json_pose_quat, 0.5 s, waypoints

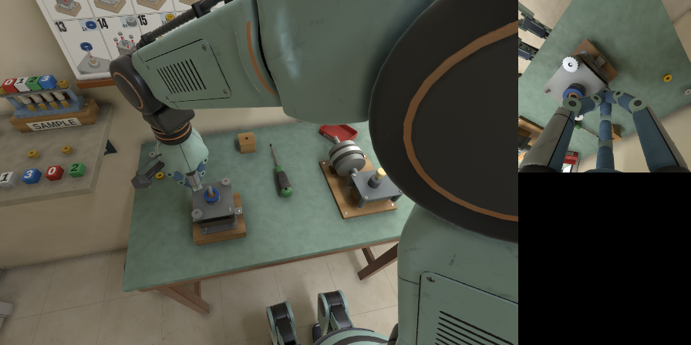R 364 277 137, 0 0 -100, 96 28 0, 0, tips 0 -5 146, 7 4 146, -5 5 146. Base. Camera 53 194 571, 57 -12 -81, -20 -98 0
{"arm": {"position": [0.364, 0.277, 0.137], "rotation": [0.000, 0.598, 0.801, 0.000], "gripper": 0.000, "thumb": [0.000, -0.005, 0.146], "index": [0.007, 0.004, 0.146], "middle": [-0.005, 0.005, 0.146]}, "base": [0.000, 0.000, 0.000]}

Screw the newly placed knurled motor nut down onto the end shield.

{"arm": {"position": [0.363, 0.277, 0.128], "rotation": [0.002, 0.945, 0.326, -0.003], "thumb": [0.000, 0.004, 0.141], "index": [-0.006, -0.003, 0.139], "middle": [0.006, -0.003, 0.139]}}
